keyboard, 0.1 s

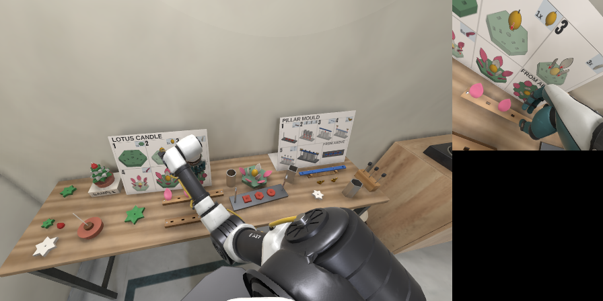R -142 600 471, 3 95 -32, -9 32 94, 18, tips 15 30 124, 23 63 125, 6 63 125, -10 40 66, -21 39 59. Base. Head -42 42. Camera 729, 0 67 74, 100 0 0

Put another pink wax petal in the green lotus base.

> d1 f1 w2 B 2 -5 1.7
